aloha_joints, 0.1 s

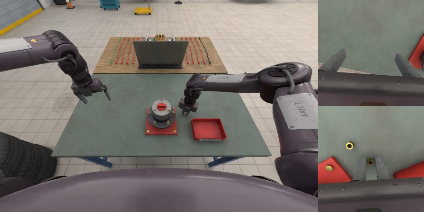R joints 88 25 -126 75 -54 7 -14, 531 -182 17, -1 0 -100, -38 -92 0, 19. L joints 122 52 -131 99 -72 16 -38, 494 322 216, 0 0 -100, 18 -98 0, 110. Torso joints 784. Base. Head 0 55. Camera 129 1 683, 57 0 -82, 0 -100 0
[2.130, 0.916, -2.293, 1.721, -1.259, 0.285, -0.659, 1.00, 1.543, 0.434, -2.194, 1.311, -0.950, 0.129, -0.251, 0.17, 0.784, 0.000, 0.000, 0.000, -0.001, 0.961]

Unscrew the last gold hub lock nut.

[2.130, 0.917, -2.293, 1.722, -1.259, 0.284, -0.659, 1.00, 1.606, 0.473, -2.151, 1.386, -1.021, 0.130, -0.176, 0.17, 0.784, 0.000, 0.000, 0.000, 0.001, 0.962]
